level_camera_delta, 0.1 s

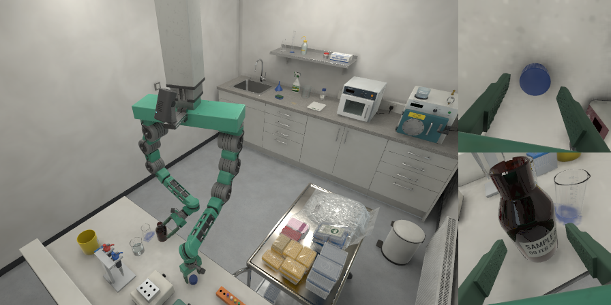R -421 1388 1104, -73 44 -53, -59 0 81, 90. L -209 1396 802, 0 100 0, -75 1 -67, 70. Base. Camera 1437, 0 57 82, 100 1 0

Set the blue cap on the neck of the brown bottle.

R483507487499500501500 L500519500500500500500 B500500500
